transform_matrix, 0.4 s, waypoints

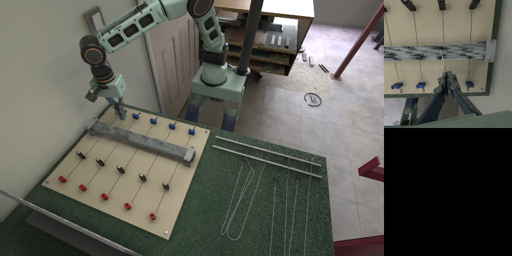R 489 -260 80, 0 0 -100, 24 -97 0, 0. Base. Camera 873 201 644, -58 -23 -78, -35 94 -2
matrix: 0.970 0.241 0.003 0.489 0.241 -0.970 0.001 -0.260 0.003 0.000 -1.000 0.080; gripper: 0.000
base: 0.000 0.000 0.000

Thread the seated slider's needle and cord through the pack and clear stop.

matrix: 1.000 0.017 0.001 0.453 0.017 -1.000 -0.002 -0.330 0.001 0.002 -1.000 0.070
